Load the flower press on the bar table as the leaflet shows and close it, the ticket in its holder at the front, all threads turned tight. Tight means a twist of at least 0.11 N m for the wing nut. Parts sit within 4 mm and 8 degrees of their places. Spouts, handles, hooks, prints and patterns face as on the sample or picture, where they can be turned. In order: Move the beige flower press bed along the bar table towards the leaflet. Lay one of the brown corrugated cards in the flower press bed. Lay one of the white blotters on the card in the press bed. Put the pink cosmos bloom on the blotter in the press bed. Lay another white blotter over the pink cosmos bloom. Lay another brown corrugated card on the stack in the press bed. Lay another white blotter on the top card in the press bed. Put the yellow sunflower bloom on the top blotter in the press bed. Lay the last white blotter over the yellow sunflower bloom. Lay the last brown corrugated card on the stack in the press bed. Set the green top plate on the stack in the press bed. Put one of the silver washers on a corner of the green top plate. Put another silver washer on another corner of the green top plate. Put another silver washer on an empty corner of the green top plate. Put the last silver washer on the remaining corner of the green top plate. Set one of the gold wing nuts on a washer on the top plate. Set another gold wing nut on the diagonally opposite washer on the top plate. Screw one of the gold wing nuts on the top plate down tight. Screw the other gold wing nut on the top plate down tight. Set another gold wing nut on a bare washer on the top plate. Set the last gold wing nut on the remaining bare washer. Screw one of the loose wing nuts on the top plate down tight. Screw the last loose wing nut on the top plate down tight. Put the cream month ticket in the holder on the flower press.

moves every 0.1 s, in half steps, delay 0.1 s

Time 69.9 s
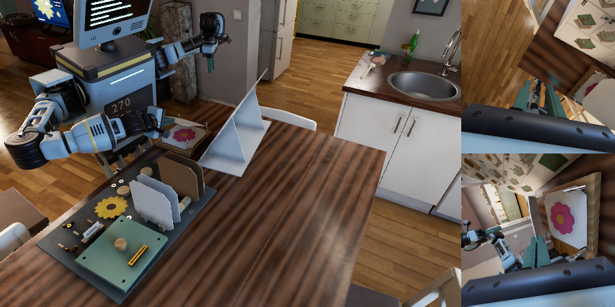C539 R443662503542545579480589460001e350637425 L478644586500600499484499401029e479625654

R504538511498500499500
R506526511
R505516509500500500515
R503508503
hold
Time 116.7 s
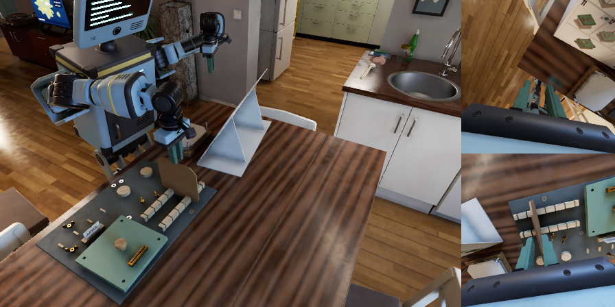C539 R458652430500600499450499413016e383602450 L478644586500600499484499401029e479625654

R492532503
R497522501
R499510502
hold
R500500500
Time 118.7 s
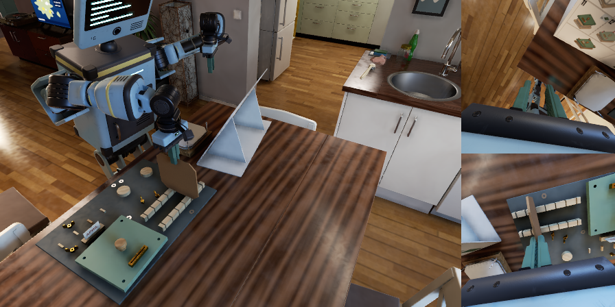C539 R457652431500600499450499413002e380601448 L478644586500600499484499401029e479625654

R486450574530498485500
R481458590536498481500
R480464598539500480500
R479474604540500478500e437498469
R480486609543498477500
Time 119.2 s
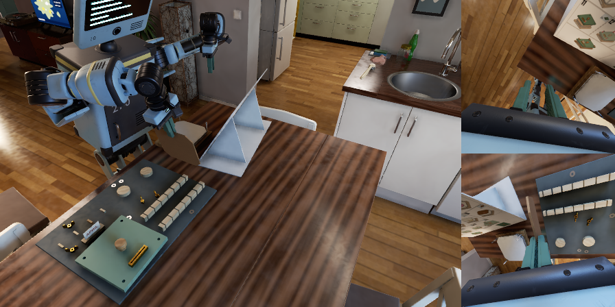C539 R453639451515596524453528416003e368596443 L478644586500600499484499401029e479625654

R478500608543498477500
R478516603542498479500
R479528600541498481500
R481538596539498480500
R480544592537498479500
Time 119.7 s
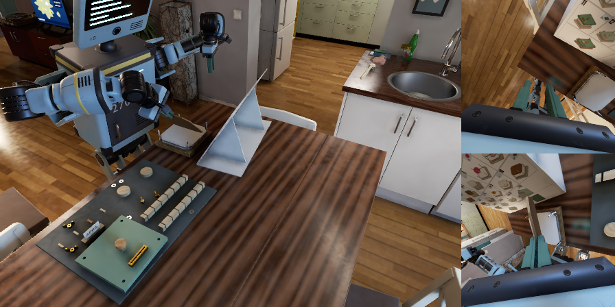C539 R447640480532575557465566434003e354604434 L478644586500600499484499401029e479625654

R481548585536498481500
R485554572533500484500
R489554556528500486500
R493546532517500492500
R497534512
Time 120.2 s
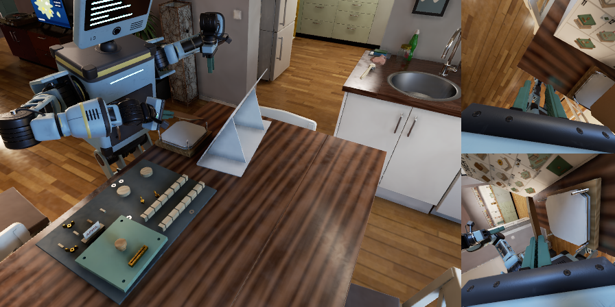C539 R443653501542548577479588457003e349621427 L478644586500600499484499401029e479625654

R498518504
hold
hold
hold
R502512501
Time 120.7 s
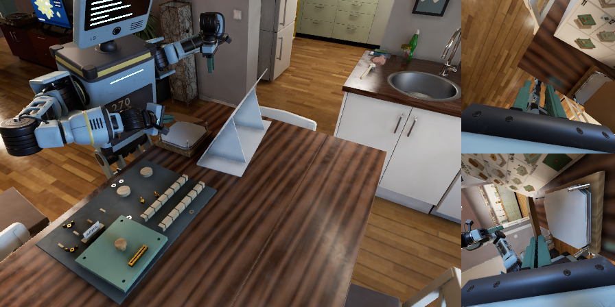C539 R443658503543546578479589459003e350625426 L478644586501600499484499401029e479625654

R503526503e506506501
R503538508e513510501
R506542511
R506534511
R507520509500498500513
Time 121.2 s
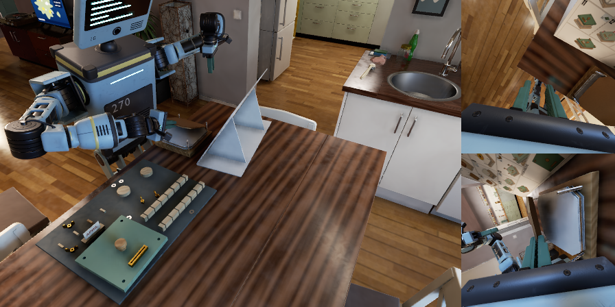C539 R444666505542546578479589459003e352627426 L478644586500600499484499401029e479625654

R504510506
hold
hold
R498500499497500501500
R498504499489500506500
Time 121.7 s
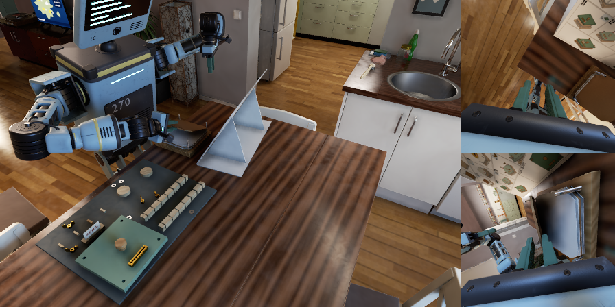C539 R444668506542546579479589459016e354629427 L478644586501600499484499401029e479625654

R499510497478500510500
R495524491476500511500
R492538483480502511500
R491546481488502508500
R490544483495500502500
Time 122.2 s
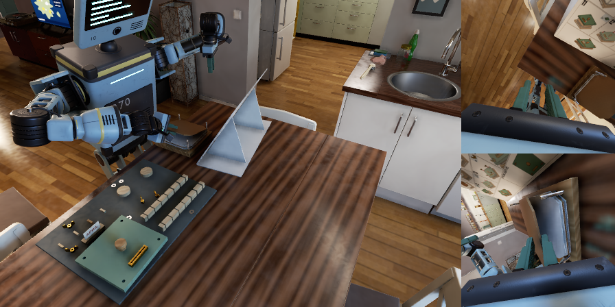C539 R443674503537562569472578445016e357619429 L478644586500600499484499401029e479625654

R493536486
R496526489
R496518489
R493512486
R492504483
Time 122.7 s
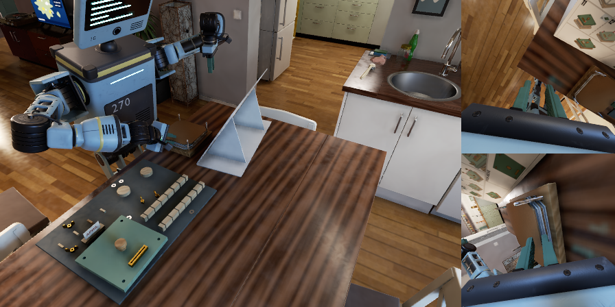C539 R441683500537563568472578444016e356623428 L478644586500600499484499401029e479625654

R492500483
R493500491
hold
hold
hold
R500488496
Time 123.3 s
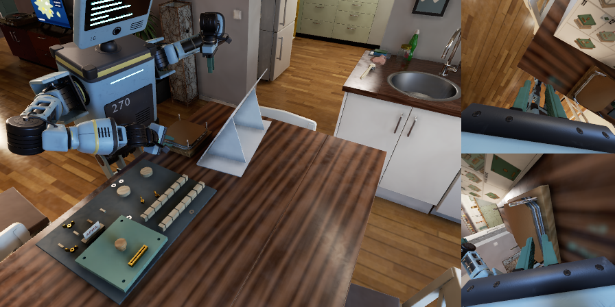C539 R439683497537563568472578444016e353624427 L478644586500600499484499401029e479625654

R500474485499502502503
R497468457492508503500
R494470428486514507503
R491478405482518512500e459458504
R489490393481518514503e459462504
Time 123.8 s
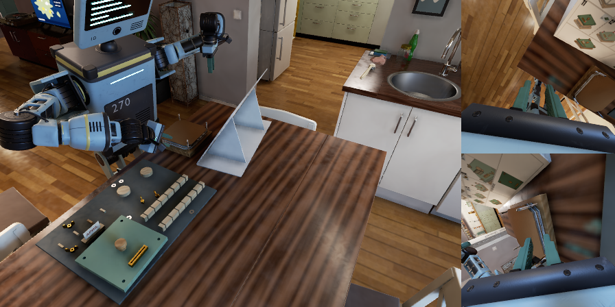C539 R439677488539568563466574442022e347619427 L478644586500600499484499401029e479625654

R489494389481520514500
R488496386481520514503
R488490386481520514500
R487492388482520516503e485498500
R487494388484520517500e492504499
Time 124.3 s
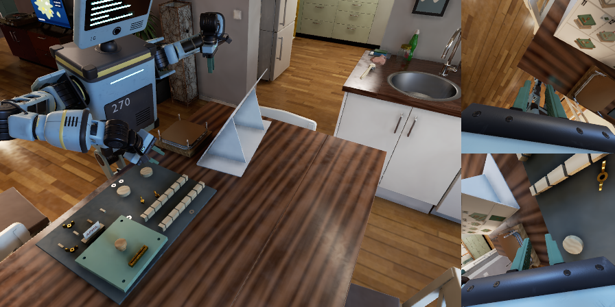C539 R435674457539582542446557438028e338612428 L478644586500600499484499401029e479625654

R487498388484520517503e499508497
R487498388484518517500e507504499
R485500387486518518504
R486500390486520518500
R486502390485520520503e532504501
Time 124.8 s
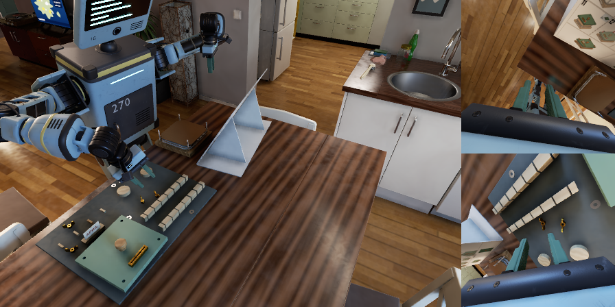C539 R431673426531592523427539444038e338613428 L478644586500600499484499401029e479625654

R486506390487520520500e539510501
R484510389487520520503
R484512389486520522500
R485514392489520521503
R490512411490518518500
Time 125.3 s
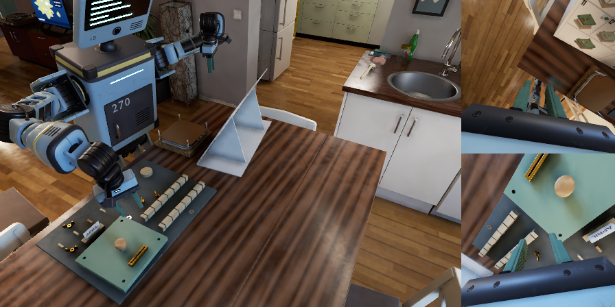C539 R426674395515599507412517456044e350615429 L478644586501600499484499401029e479625654

R491512429491514516500
R494510439493512512500
R494510452495510511500
R497508466497506507500
R499506482
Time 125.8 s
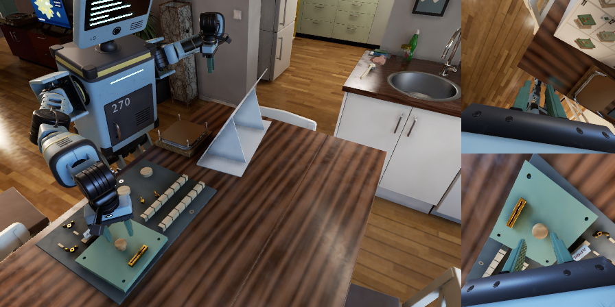C539 R423677376502600500405502468047e370623433 L478644586501600499484499401029e479625654

hold
R500500500499500502500
hold
hold
R500506500
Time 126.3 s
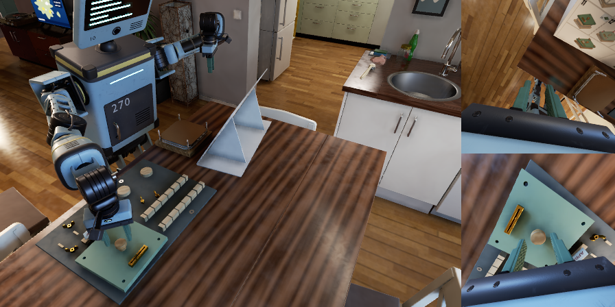C539 R423677374500600499405500469047e377627436 L478644586501600499484499401029e479625654

R500514500
R500526500
R502534501
R502530501
R500520500
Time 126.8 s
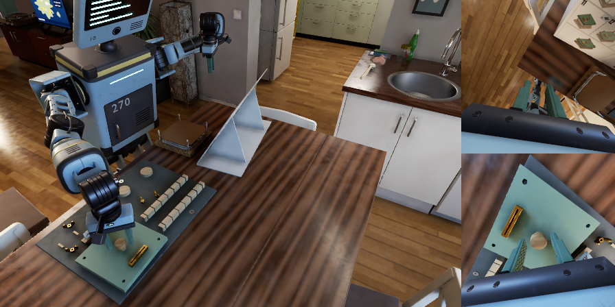C539 R423683374500600499405499469047e375629435 L478644586500600499484499401029e479625654

R498510499
hold
hold
R502498501500500500480
hold
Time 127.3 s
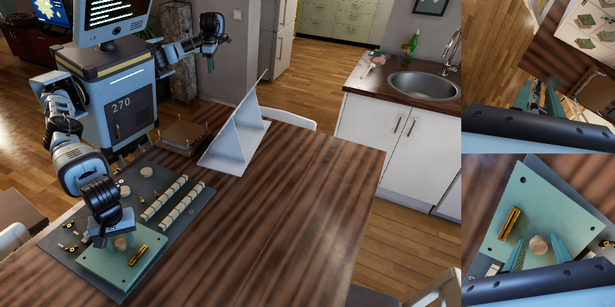C539 R423685374500600499405500469047e374630434 L478644586501600499484499401029e479625654

R500500500
hold
hold
R500500500500500500494
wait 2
R501488503
R502474510500498500500
R506462527500484500500
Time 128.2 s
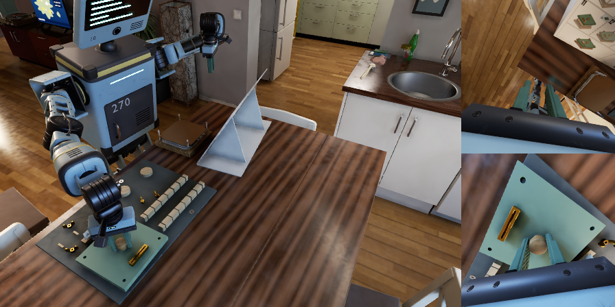C539 R423684374500600499405499469031e374629434 L478644586500600499484499401029e479625654

R507458544500468500500
R511460561500458500500
R513468577500452500500
R514472589501448498500
R515474591501444498500
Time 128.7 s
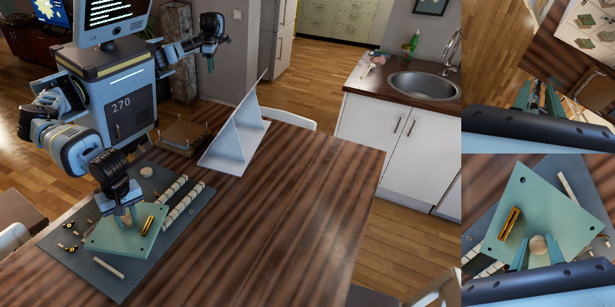C539 R426675390500600498422499438031e362617431 L478644586500600499484499401029e479625654

R516474590502444501500
R516474590502446501500
R516474590500444500500
R516474590500444500500
R518474590502446501500
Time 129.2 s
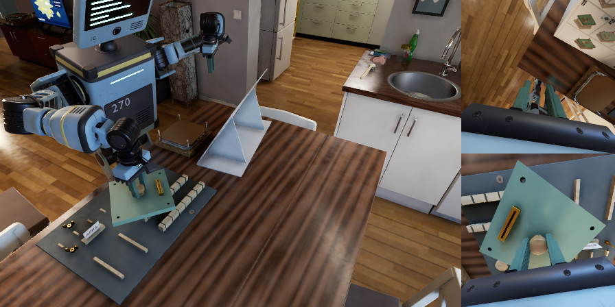C539 R431668414500600498465498406031e354610431 L478644586500600499484499401029e479625654

R517474592502448501500
R517474597500450500500
R518474601500450500500
R519476604500448500500
R519476604502446501500e531480520
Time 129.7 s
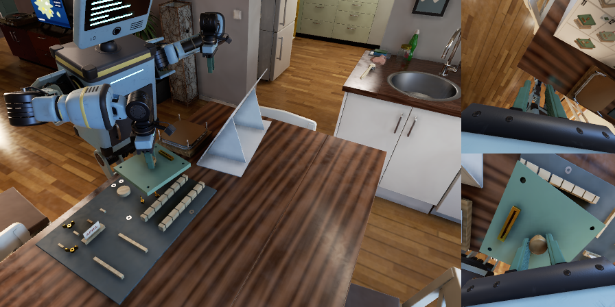C539 R436662441501600499514499401031e357606434 L478644586500600499484499401029e479625654

R518480601502446501500e534478523
R517484597500446500500e535482524
R517486592500446500500e538488523
R516490590500446500500e540492524
R515494582500446500500e538494523
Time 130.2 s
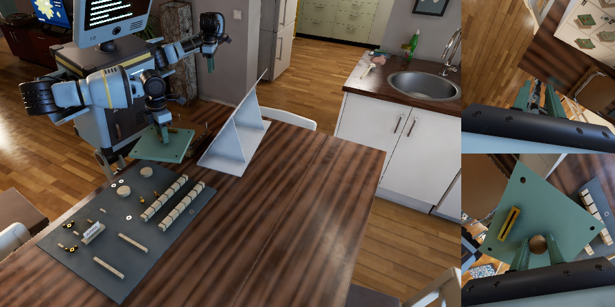C539 R441657468501600499562499422031e367601440 L478644586500600499484499401029e479625654

R515494578500446500500
R512502575502446501500
R511504570502444501500
R512508564500446500500
R511512561500448500500
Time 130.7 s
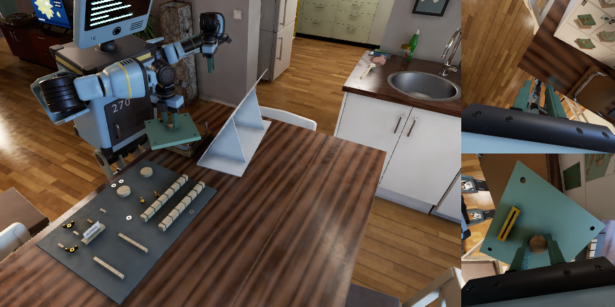C539 R445658489500600500593500464031e378601446 L478644586501600499484499401029e479625654

R511516566500448500500e538508527
R513522575500446500500e545508537
R515526582501448498500e550512541
R515530582501454498500e550518541
R510530563502462501500e540518534
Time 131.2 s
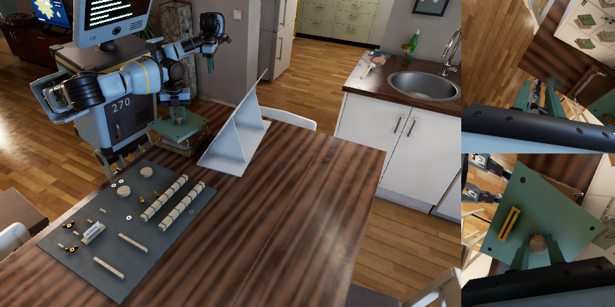C539 R448664510501600500599499514031e390604455 L478645586500600499484499401029e479625654

R507522535500476500500e524514521
R503514514500488500500e511510509
Re506504502
R500498500
hold
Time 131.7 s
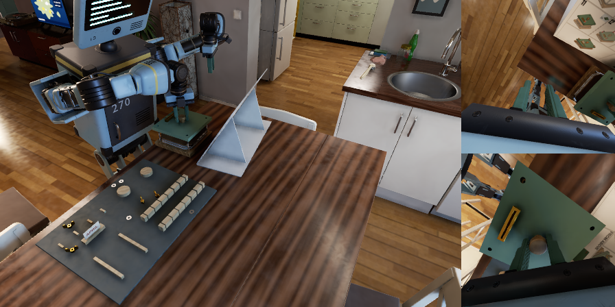C539 R450669517501600500595499530031e397608460 L478644586500600499484499401029e479625654

hold
hold
hold
R500502500
R500506500
R499508502
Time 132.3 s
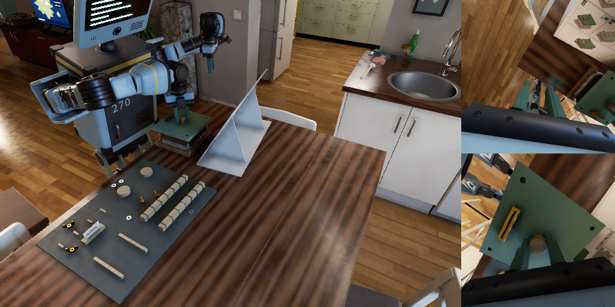C539 R450670517501600500595499530031e397608460 L478644586500600499484499401029e479625654

R499508502
R500508500
R500508500
R500508500
R500508500
